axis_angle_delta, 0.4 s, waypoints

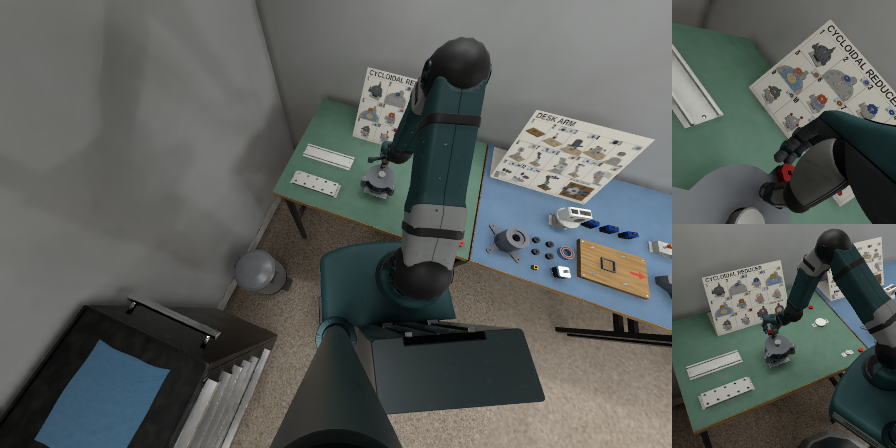R 574 -69 131, 0 0 -100, 99 -16 0, 33, tips 17 25 125, 21 69 126, 6 77 127. Base. Camera -4 172 926, 36 -3 -93, -7 -100 0

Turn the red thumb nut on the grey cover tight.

position: 2.1 -3.8 -0.2; rotation: 0.03 0.06 -1.00 3.3; gripper: 2.8; thumb: -0.2 0.0 0.0; index: 0.0 -0.1 0.0; middle: -0.3 -1.1 -0.3
base: 0.0 0.0 -0.2
